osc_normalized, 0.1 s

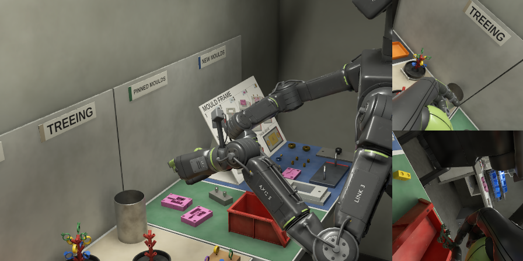R 334 76 115, 3 51 -86, -99 15 5, 0, tips 18 35 106, 20 53 108, 6 43 68, -10 41 60, -21 40 54. L 528 199 269, 44 -82 -37, -82 -53 21, 27, tips 15 -18 124, 15 -76 126, 6 -43 74, -10 -40 66, -21 -39 59. Base. Camera 125 1388 847, 27 -89 -37, -96 -28 -4

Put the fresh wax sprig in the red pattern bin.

[-0.015, 0.002, -0.005, 0.002, 0.008, 0.016, 0.99, 0.000, 0.000, 0.000, 0.000, 0.000, 0.000, 0.000, 0.000, 0.000, 0.000, 0.000, 0.000, 0.000, 0.000, 0.000, 0.000, 0.000, 0.000, 0.000, 0.000, 0.000, 0.45, 0.000, 0.000, 0.000, 0.000, 0.000, 0.000, 0.000, 0.000, 0.000, 0.000, 0.000, 0.000, 0.000, 0.000, 0.000, 0.000, 0.000, 0.000]
